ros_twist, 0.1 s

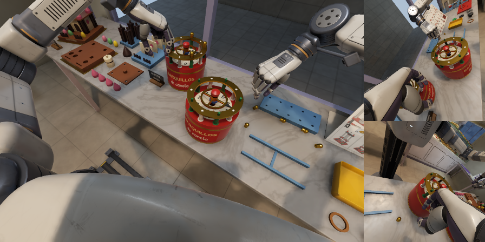R 524 -159 186, -1 0 -100, -58 81 1, 12, tips 15 27 124, 16 66 125, 6 43 74, -10 40 66, -21 39 59. L 547 217 272, 0 0 -100, -42 91 0, 37, tips 15 -21 124, 24 -73 126, 6 -73 125, -10 -40 66, -21 -39 59. Camera 118 18 551, 53 14 -84, 26 -97 0

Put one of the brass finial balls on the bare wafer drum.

right_twist: {linear: {x: -0.003, y: -0.003, z: -0.264}, angular: {x: -0.05, y: 0.01, z: -0.04}}
right_gripper: {position: 0.015}
right_thumb: {thumb_x: 0.000, thumb_y: 0.000, thumb_z: 0.000}
right_index: {index_x: 0.000, index_y: 0.000, index_z: 0.000}
right_middle: {middle_x: 0.000, middle_y: 0.000, middle_z: 0.000}
right_ring: {ring_x: 0.000, ring_y: 0.000, ring_z: 0.000}
right_little: {little_x: 0.000, little_y: 0.000, little_z: 0.000}
left_twist: {linear: {x: 0.000, y: 0.001, z: 0.000}, angular: {x: 0.00, y: 0.00, z: 0.00}}
left_gripper: {position: 0.037}
left_thumb: {thumb_x: 0.000, thumb_y: 0.000, thumb_z: 0.000}
left_index: {index_x: 0.000, index_y: 0.000, index_z: 0.000}
left_middle: {middle_x: 0.000, middle_y: 0.000, middle_z: 0.000}
left_ring: {ring_x: 0.000, ring_y: 0.000, ring_z: 0.000}
left_little: {little_x: 0.000, little_y: 0.000, little_z: 0.000}
